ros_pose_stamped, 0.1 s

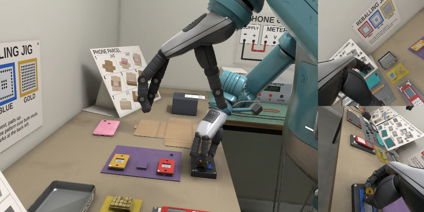R 383 18 36, 0 0 -100, 69 72 0, 15, tips 12 31 124, 24 58 125, 6 64 126. L 475 282 260, -8 0 -100, -100 0 8, 96, tips 15 12 123, 21 -106 124, 4 -106 125. Base. Camera 511 730 374, 1 -96 -26, -100 -3 7
right_pose: {position: {x: 0.3825, y: 0.0184, z: 0.0365}, orientation: {x: -0.371, y: -0.929, z: 0.000, w: 0.003}}
right_gripper: {position: 0.0146}
right_thumb: {thumb_x: 0.0122, thumb_y: 0.0311, thumb_z: 0.1238}
right_index: {index_x: 0.0240, index_y: 0.0575, index_z: 0.1248}
right_middle: {middle_x: 0.0056, middle_y: 0.0638, middle_z: 0.1256}
left_pose: {position: {x: 0.4755, y: 0.2818, z: 0.2604}, orientation: {x: 0.707, y: -0.706, z: -0.029, w: 0.028}}
left_gripper: {position: 0.0960}
left_thumb: {thumb_x: 0.0152, thumb_y: 0.0120, thumb_z: 0.1231}
left_index: {index_x: 0.0212, index_y: -0.1057, index_z: 0.1242}
left_middle: {middle_x: 0.0041, middle_y: -0.1062, middle_z: 0.1253}
base: {forward: 0.0000, left: 0.0000, turn_left: 0.000}

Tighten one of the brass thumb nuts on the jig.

right_pose: {position: {x: 0.3852, y: 0.0173, z: 0.0376}, orientation: {x: -0.374, y: -0.927, z: 0.000, w: 0.002}}
right_gripper: {position: 0.0003}
right_thumb: {thumb_x: 0.0187, thumb_y: 0.0592, thumb_z: 0.1125}
right_index: {index_x: 0.0214, index_y: 0.0463, index_z: 0.1201}
right_middle: {middle_x: 0.0055, middle_y: 0.0486, middle_z: 0.1191}
left_pose: {position: {x: 0.4757, y: 0.2817, z: 0.2603}, orientation: {x: 0.707, y: -0.706, z: -0.029, w: 0.028}}
